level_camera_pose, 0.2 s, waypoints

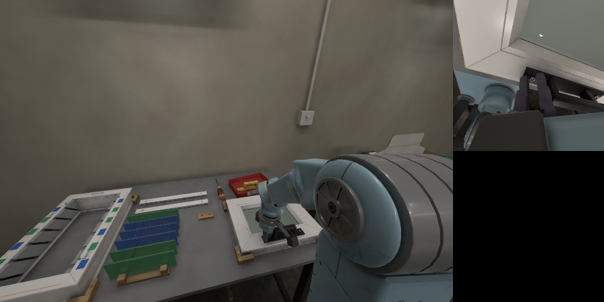R 142 496 374, 0 100 1, 70 0 71, 13. Camera 558, 0 40 92, 100 0 0
R535624343500600501570500571013

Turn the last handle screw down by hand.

R536624343500600500535500594013
